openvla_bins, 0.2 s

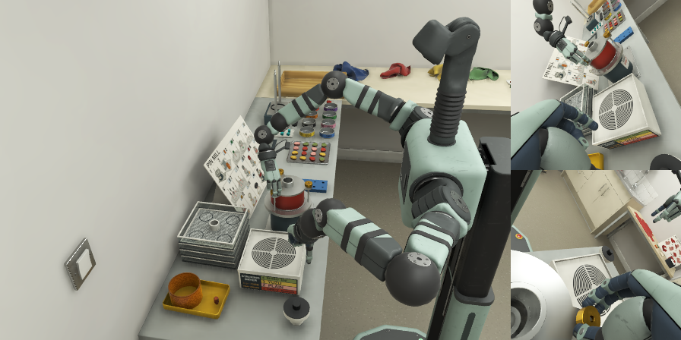R 70 75 1529, 5 83 55, 18 54 -83, 17, tips 13 24 104, 21 53 105, 4 56 105, -9 35 49. L 127 216 1161, 5 83 55, 31 51 -80, 41, tips 13 -2 104, 12 -76 106, 5 -37 63, -8 -34 56. Base. Camera 1118, -5 -83 -55

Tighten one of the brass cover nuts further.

128 129 127 133 200 176 9 128 128 128 128 128 128 128 128 128 128 129 127 128 128 128 128 128 128 130 128 128 128 128 128 128 128 128 128 128 128 128 128 128 128
